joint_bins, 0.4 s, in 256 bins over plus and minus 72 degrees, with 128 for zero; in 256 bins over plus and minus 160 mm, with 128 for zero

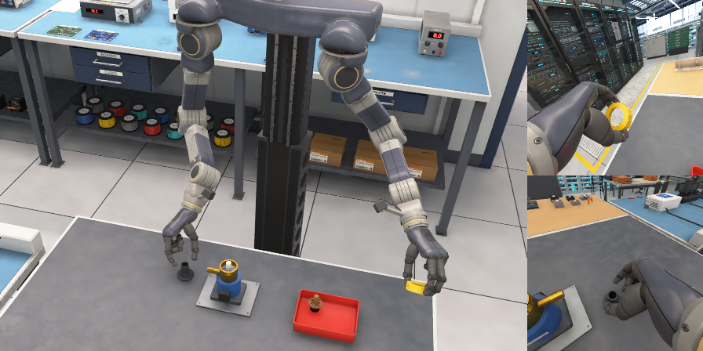R joints -87 -7 51 89 -33 -52 103, 474 -60 68, 36 41 -84, 76 -65 0, 25, tips 15 19 124, 15 75 125, 7 43 74, -10 40 66, -21 39 60. L joints -55 -37 81 97 12 -26 51, 424 552 199, 56 9 -82, -51 -75 -43, 50, tips 16 -13 124, 24 -78 125, 6 -78 125, -10 -43 56, -22 -42 51. Torso joints 797. Base. Camera 1399 536 1167, -75 -30 -60, -40 92 4

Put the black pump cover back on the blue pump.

128 128 127 125 126 130 131 49 128 132 128 128 125 128 128 128 128 128 128 128 128 128 128 128 128 128 128 128 128 128 94 128 128 128 128 128 128 128 128 128 128 128 128 128 128 128 128 128 128 128
